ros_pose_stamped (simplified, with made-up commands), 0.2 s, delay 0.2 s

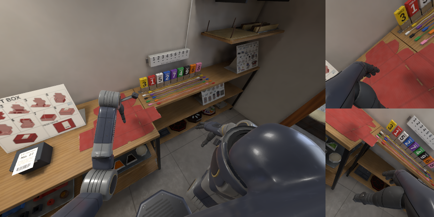R 257 -387 934, 0 0 -100, 100 0 0, 85, tips 62 22 120, 23 121 117, 4 122 122, -13 115 119, -29 105 102. L 589 -21 989, 0 0 -100, -100 0 0, 96, tips 15 12 123, 21 -106 124, 4 -106 125, -13 -107 122, -28 -104 102. Base. Head -28 46. Camera 104 -39 1474, 61 -32 -72, -47 -88 0
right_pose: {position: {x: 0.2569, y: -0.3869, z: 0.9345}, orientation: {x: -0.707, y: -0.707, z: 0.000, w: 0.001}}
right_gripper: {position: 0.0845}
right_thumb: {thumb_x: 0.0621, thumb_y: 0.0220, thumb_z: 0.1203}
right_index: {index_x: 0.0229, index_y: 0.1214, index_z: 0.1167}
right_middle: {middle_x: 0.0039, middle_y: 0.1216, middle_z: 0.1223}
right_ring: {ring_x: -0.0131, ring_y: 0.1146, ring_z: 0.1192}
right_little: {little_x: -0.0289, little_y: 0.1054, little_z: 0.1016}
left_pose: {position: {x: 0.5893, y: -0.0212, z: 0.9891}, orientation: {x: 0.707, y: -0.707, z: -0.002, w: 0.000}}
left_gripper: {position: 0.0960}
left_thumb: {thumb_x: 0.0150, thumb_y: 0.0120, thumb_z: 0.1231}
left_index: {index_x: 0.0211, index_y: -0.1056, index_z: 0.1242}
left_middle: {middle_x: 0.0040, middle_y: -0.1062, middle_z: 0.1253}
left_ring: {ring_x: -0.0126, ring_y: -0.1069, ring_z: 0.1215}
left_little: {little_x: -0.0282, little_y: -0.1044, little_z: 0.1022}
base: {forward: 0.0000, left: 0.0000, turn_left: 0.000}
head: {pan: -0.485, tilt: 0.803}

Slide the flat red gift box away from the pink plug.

right_pose: {position: {x: 0.2569, y: -0.3868, z: 0.9343}, orientation: {x: -0.707, y: -0.707, z: 0.000, w: 0.001}}
right_gripper: {position: 0.0299}
right_thumb: {thumb_x: 0.0575, thumb_y: 0.1024, thumb_z: 0.0747}
right_index: {index_x: 0.0268, index_y: 0.1429, index_z: 0.0975}
right_middle: {middle_x: 0.0044, middle_y: 0.1530, middle_z: 0.1021}
right_ring: {ring_x: -0.0172, ring_y: 0.1421, ring_z: 0.1005}
right_little: {little_x: -0.0394, little_y: 0.1210, little_z: 0.0877}
left_pose: {position: {x: 0.5894, y: -0.0212, z: 0.9890}, orientation: {x: 0.707, y: -0.707, z: -0.001, w: 0.000}}
base: {forward: -0.0001, left: 0.0002, turn_left: 0.000}
